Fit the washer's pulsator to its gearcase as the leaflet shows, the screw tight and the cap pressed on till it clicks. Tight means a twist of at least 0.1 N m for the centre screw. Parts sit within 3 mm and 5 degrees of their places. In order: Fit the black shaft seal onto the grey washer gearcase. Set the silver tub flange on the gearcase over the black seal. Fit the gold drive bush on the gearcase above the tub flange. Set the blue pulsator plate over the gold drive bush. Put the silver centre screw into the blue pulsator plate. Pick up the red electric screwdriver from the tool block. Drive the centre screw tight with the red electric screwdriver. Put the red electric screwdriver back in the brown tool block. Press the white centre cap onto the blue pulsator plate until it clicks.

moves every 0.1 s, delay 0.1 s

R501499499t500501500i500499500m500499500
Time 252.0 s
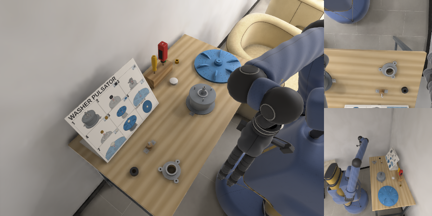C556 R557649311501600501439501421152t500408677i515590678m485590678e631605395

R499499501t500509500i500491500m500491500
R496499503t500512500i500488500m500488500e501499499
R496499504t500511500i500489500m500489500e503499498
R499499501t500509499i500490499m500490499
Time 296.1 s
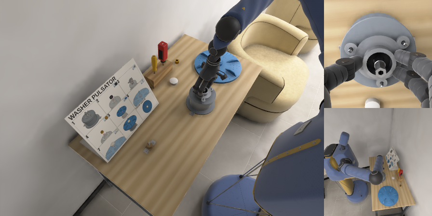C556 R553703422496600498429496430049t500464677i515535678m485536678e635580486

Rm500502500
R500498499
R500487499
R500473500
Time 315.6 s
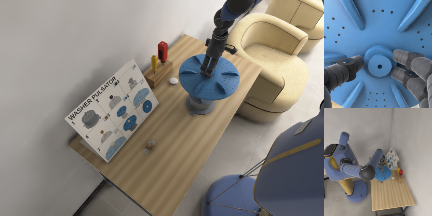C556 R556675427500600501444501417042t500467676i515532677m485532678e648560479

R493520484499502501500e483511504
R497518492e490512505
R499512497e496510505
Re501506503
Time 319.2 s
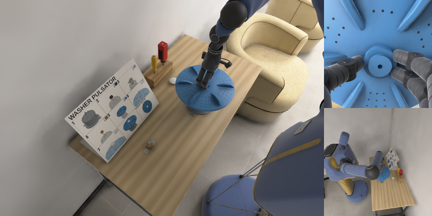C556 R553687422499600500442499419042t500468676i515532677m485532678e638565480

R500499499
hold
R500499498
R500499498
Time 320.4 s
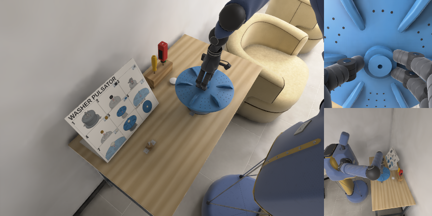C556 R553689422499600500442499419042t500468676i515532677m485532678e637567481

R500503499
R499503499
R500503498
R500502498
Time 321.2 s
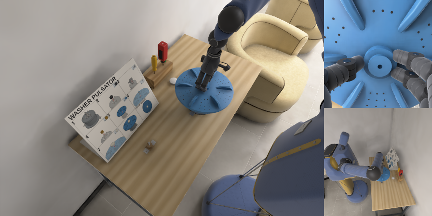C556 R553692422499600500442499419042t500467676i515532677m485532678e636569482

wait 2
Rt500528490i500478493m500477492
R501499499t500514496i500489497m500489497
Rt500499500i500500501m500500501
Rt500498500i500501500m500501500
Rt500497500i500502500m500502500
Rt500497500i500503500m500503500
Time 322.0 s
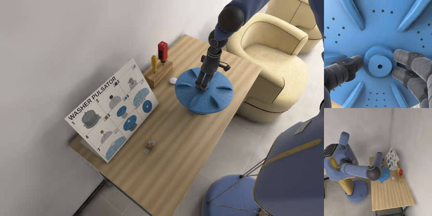C556 R553692422499600500442499419045t500466676i515533678m485534678e637569482

Rt500495500i500505500m500505500
R500499498t500495500i500506500m500505500
Ri500504500
hold
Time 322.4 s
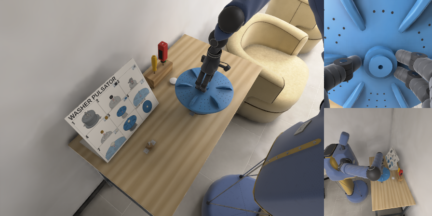C556 R553692422499600500442499419054t500461676i515538678m485538678e637569482

Rt500499501
R500489498
R499475498
R493466492500498500500
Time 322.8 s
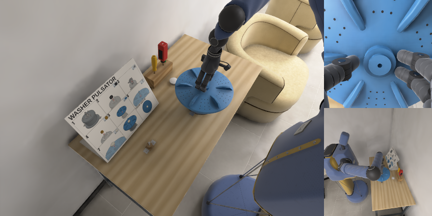C556 R553689422499600500442499419058t500459677i515540678m485540678e637568482

R484465483500493500500e491479487
R474473473501488500500e474478482
R468486468501484499500e461484481
R465497466500481499500e456492482
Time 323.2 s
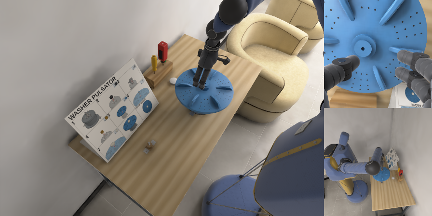C556 R545677414498600500453499412058t500459677i515540678m485540678e632559476

R465503466500481500500e455497483
R466507466500481501500e455500482
R466508466500481501500e456502481
R465508465500480501500e456503479
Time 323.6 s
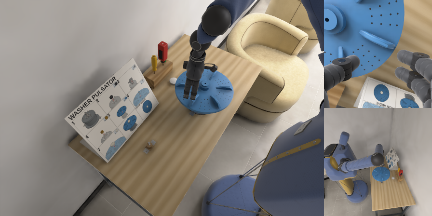C556 R530679400500600500479500402058t500459677i515540678m485540678e612556467

R465509465500481500500e457504478
R466510466500481500500e458504476
R466510466500481501500e461504476
R466509466500481501500e461505474
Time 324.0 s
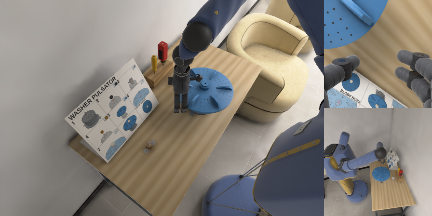C556 R514683386500600500509500400058t500459677i515540678m485540678e592556455

R466509466500481501500e462506473
R465509465500482501500e463506470
R465510465500484501500e464507469
R465512466500489501500e465511470
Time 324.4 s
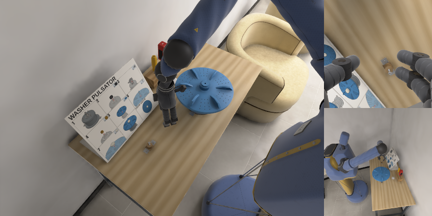C556 R499688372501600500535500406058t500459677i515540678m485540678e575557442

R465512466e465514470
R469513470e469515473
R475513474e475514478
R482513481
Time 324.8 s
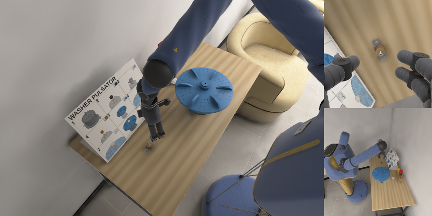C556 R485694359501600500542500409058t500459677i515540678m485540678e560562428

R488512488
R494509493
R498504496
hold
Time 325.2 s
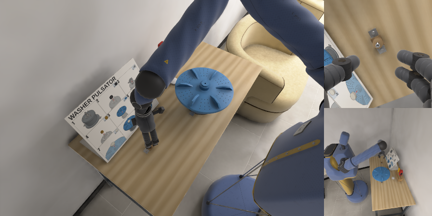C556 R480699354500600500541500409058t500459677i515540678m485540678e554566423

R501498499500500500500
hold
Rt500501500m500499500
R500506499t500510500i500491500m500491500
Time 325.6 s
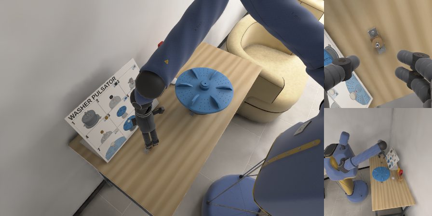C556 R481698354500600500541500409058t500459677i515540678m485540678e554567423

R500517499t500512500i500488500m500488500
R500526499t500513500i500488500m500488500
R500531500t500506500i500489500m500489500e490520501
R501530501t500506500i500496500m500495500e491519501
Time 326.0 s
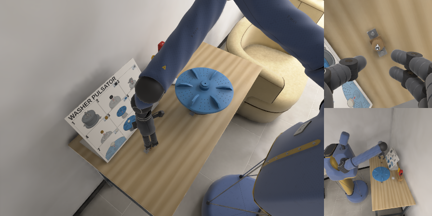C556 R480707354500600500541500409035t500471677i515528678m485529678e551571423

R500526500i500496500m500495500e492518502
R500520499t500505498m500498499e493516502
R501516500t500511496i500492498m500492498e495512501
R501509500t500501500i500499500m500499500
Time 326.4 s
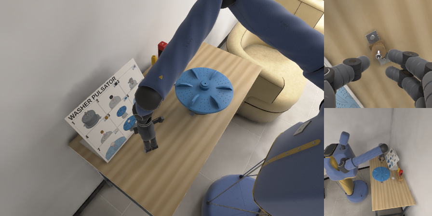C556 R480717355500600500541500409024t500477676i515524678m485523678e548578424

R501504499
Rt500495502i500502501
Rt500497501
Rt500500501m500499500
Rt500505500i500496500m500495500
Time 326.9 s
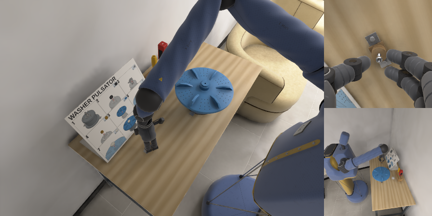C556 R481719355500600500541500409023t500477677i515522678m485522678e547580424

hold
Rt500506499i500496500m500495500
Rt500505500i500496500m500495500
Rt500505500i500496500m500495500
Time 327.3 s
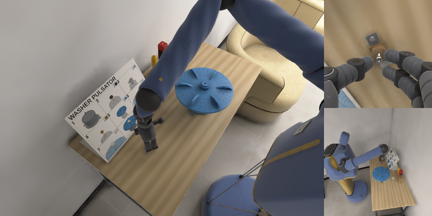C556 R481719355500600500541500409013t500482676i515519678m485517678e547580424

Rt500504500i500496500m500495500
Rt500505500i500495500m500495500
Rt500505500i500496500m500495500
Rt500502500i500499500m500495500
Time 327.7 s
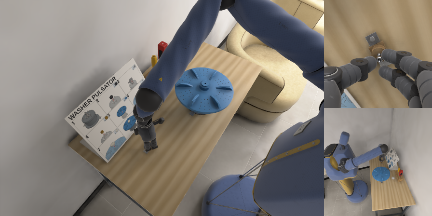C556 R481719355500600500541500409003t500487677i515514678m485511678e547580424

Rt500501499i500498499m500499499
Rt500503498i500496498m500499499
Rt500504498i500495498m500499499
hold
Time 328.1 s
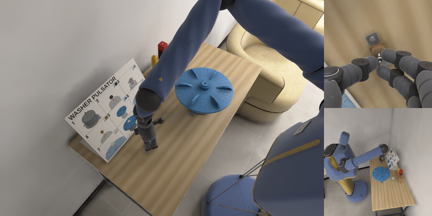C556 R481719355500600500541500409000t500489676i515514678m485508677e547580424

hold
R500484499
R500467499
R503453500
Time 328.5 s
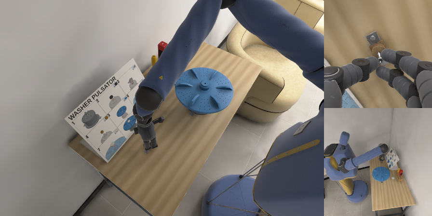C556 R480715355500600500541500409000t500489676i515514678m485508677e548578424

R506448503e519468503
R512447510500497500500e525465508
R519450517500494499500e531466514
R527458524500492499500e535472521
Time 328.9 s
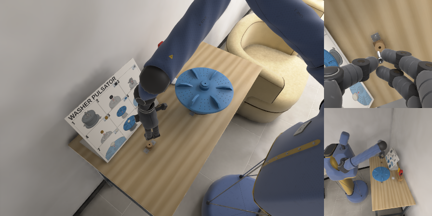C556 R484694358499600500544501410000t500489676i515514678m485508677e557564426

R532465530500492499500e539476526
R537473534500492499500e541479530
R539480535500492500500e543483531
R541485536500491499500
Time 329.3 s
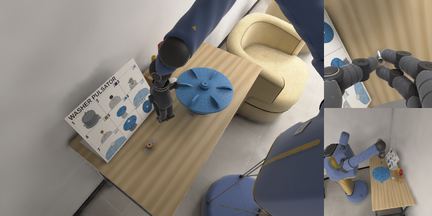C556 R498680371499600500554500416000t500489676i515514678m485508677e574553436

R541487537501491499500
R541487537501492499500e546491529
R541487536500492499500e548491527
R541487537500491499500e550493526
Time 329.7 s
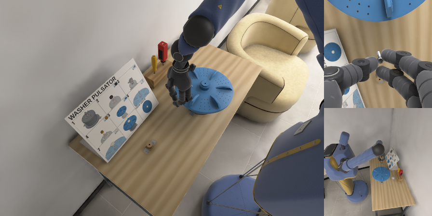C556 R516675387499600500564501423000t500489676i515514678m485508677e594548450

R541488537501491499500e551495525
R541489537501492499500e552498523
R542490537501492499500e553499522
R540492535501492499500e551502520
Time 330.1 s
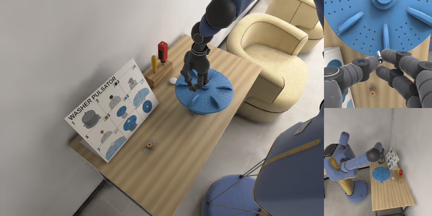C556 R534670404499600500573501432000t500489676i515514678m485508677e617545460

R537496533501492499500e547505518
R531503528500494499500e537509516
R524510522501495499500e527510514
R514514513e512511511
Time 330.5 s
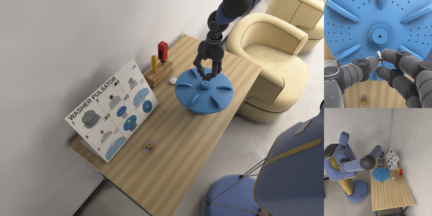C556 R548670417499600499580500440000t500489676i515514678m485508677e637547468

R507515505501499499500e502510508
R502508501
R501502499
hold
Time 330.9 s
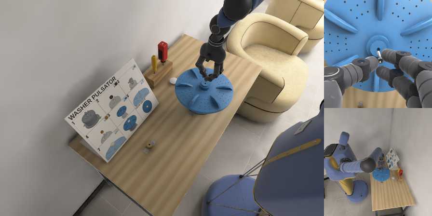C556 R551675420500600500581500442000t500489676i515514678m485508677e640550471

hold
hold
hold
R499500499499500499500
R499500499499500498500
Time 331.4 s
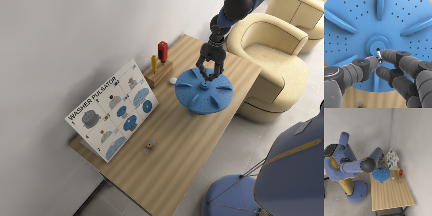C556 R551675420500600500581500442000t500489676i515514678m485508677e640550471

R498501500498500496500
R498501500498500496500
R499502500499500497500
R500502500
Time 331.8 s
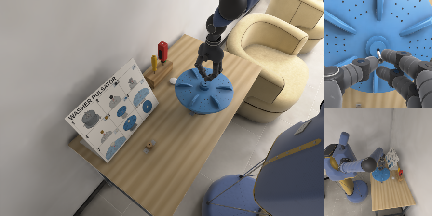C556 R551676421504600497581495442000t500489676i515514678m485508677e637551471

R500503499
R500503499
R500503498i500494498
R500502498
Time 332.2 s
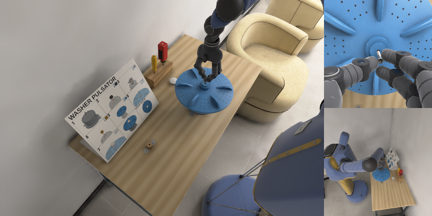C556 R551678421506600497581494442000t500489676i515514678m485508677e636551471

R500502498
R501501499
R501502499
R500503498
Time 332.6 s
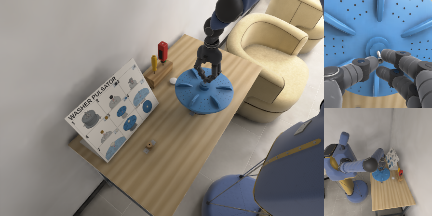C556 R551679421506600498581494442000t500489676i515513678m485508677e635552472

R500504498
R500504499
R500504499
R500504498
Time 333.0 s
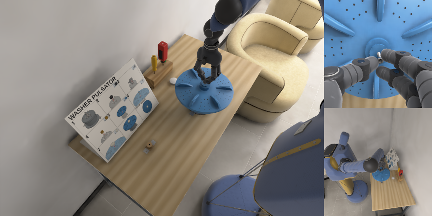C556 R551681421506600497581494442000t500489676i515513678m485508677e634553472

R500504498e499502501
R500504499
R500503499
R501504499
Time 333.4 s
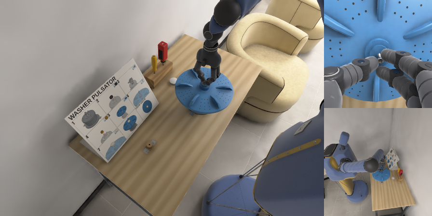C556 R550684421505600497581494442000t500489676i515513678m485508677e633554473

R501504499
R500504499
R500504498
R500504498
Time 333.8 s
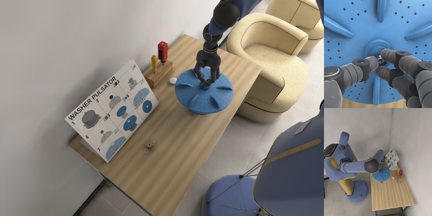C556 R551686421505600497581494442000t500489676i515513678m485508677e633555473

R501498498
R501498498
hold
hold
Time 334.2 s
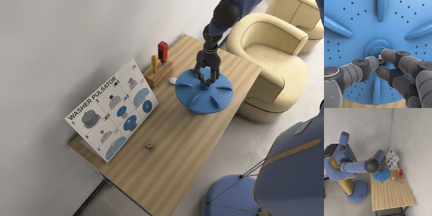C556 R551686421505600498581494442000t500489676i515513678m485508677e633555473

hold
R500499499
Rt500502500i500497499
Rt500501500i500499500
Rt500499500i500501500m500501500
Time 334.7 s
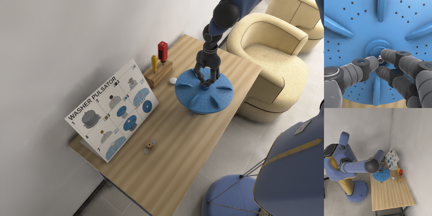C556 R551686421505600497581494442000t500489676i515513678m485508677e633556473

Rt500497500i500502500m500503500
Rt500496500i500503499m500504500
Rt500493500i500505499m500508500
Rt500482501i500513500m500516501
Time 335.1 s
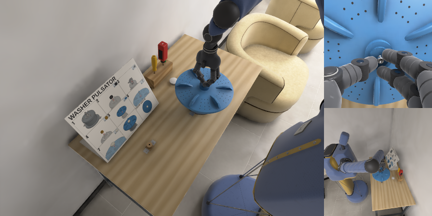C556 R551686421505600497581494442003t500488676i515516678m485510677e633556473

Rt500475500i500520500m500523501
Rt500477500i500521500m500524501
Rt500486500i500513500
hold
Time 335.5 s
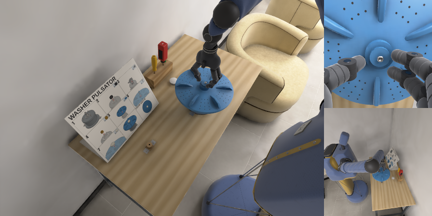C556 R551686421505600497581494442045t500465676i515533678m485530678e633556473

hold
R500495499
R497484502
R491474509
